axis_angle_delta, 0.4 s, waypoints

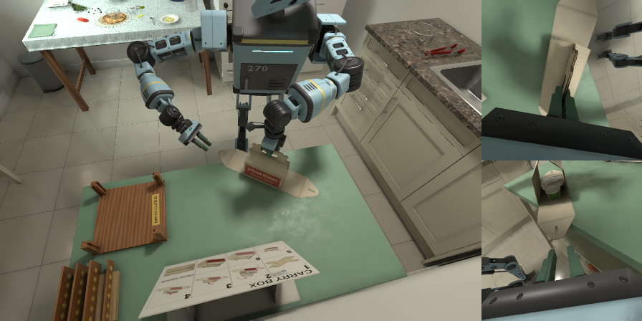R 426 -284 27, 34 74 -58, 91 -41 0, 22. L 548 -20 142, 0 1 -100, -90 43 1, 3. Base. Camera 1087 -153 873, -57 2 -82, 1 100 2

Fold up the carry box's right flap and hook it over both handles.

right position: 0.5 2.0 -2.4; rotation: 0.60 -0.62 0.51 0.3
left position: 0.0 0.0 -0.2; rotation: 0.07 0.15 0.99 0.6; gripper: 0.1
base: 0.0 0.0 0.0
